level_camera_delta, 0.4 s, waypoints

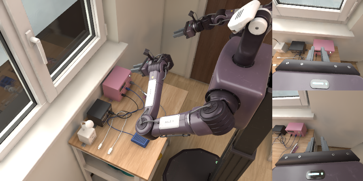R 233 972 1251, -79 57 24, 29 0 96, 22. L -15 992 978, -74 57 35, 44 1 90, 22. Base. Camera 1309, 0 77 64, 100 1 0

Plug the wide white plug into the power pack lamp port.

R500499500 L440510458500469498516 B500500500
